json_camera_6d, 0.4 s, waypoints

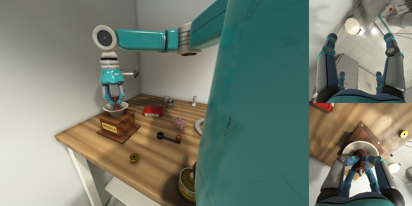R -156 -6 415, 0 92 38, -49 33 -81, 14, tips 0 -13 122, 12 0 122, 0 14 123, -15 0 122. L -461 111 -365, 0 92 38, 51 -33 79, 126, tips 0 73 123, 73 0 123, 0 -73 123, -73 0 123. Base. Head -59 22. Camera 1153, 0 -92 -38
{"right": {"position": [-0.156, -0.006, 0.415], "rotation": [0.873, 0.190, -0.449, -0.488, 0.334, -0.806], "gripper": 0.014, "thumb": [0.000, -0.013, 0.122], "index": [0.012, 0.000, 0.122], "middle": [0.000, 0.014, 0.123], "ring": [-0.015, 0.000, 0.122]}, "left": {"position": [-0.461, 0.111, -0.365], "rotation": [-0.858, -0.196, 0.475, 0.514, -0.328, 0.793], "gripper": 0.126, "thumb": [0.000, 0.073, 0.123], "index": [0.073, 0.000, 0.123], "middle": [0.000, -0.073, 0.123], "ring": [-0.073, 0.000, 0.123]}, "base": [0.000, 0.000, 0.000], "head": [-1.031, 0.392]}

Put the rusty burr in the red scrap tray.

{"right": {"position": [-0.157, -0.011, 0.413], "rotation": [0.873, 0.191, -0.449, -0.488, 0.334, -0.806], "gripper": 0.000, "thumb": [0.000, 0.015, 0.100], "index": [-0.025, 0.000, 0.086], "middle": [0.000, -0.026, 0.085], "ring": [0.025, 0.000, 0.086]}, "left": {"position": [-0.461, 0.111, -0.365], "rotation": [-0.858, -0.195, 0.476, 0.514, -0.328, 0.793], "gripper": 0.126, "thumb": [0.000, 0.073, 0.123], "index": [0.073, 0.000, 0.123], "middle": [0.000, -0.073, 0.123], "ring": [-0.073, 0.000, 0.123]}, "base": [0.000, 0.000, 0.001], "head": [-1.029, 0.393]}
